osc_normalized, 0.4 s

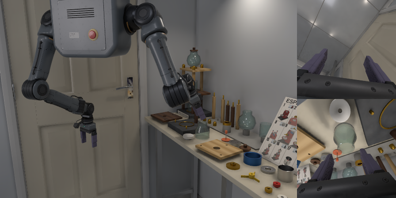R 356 -408 931, 22 -36 -91, 86 51 0, 68. L 200 214 746, 0 0 -100, 34 94 0, 94. Base. Camera -1078 -717 1357, 90 38 -22, 39 -92 -2

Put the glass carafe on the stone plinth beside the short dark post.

[0.047, -0.080, -0.199, 0.000, 0.000, 0.000, -0.44, 0.000, 0.000, 0.000, 0.000, 0.000, 0.000, -1.00, 0.000, 0.000, 0.000]
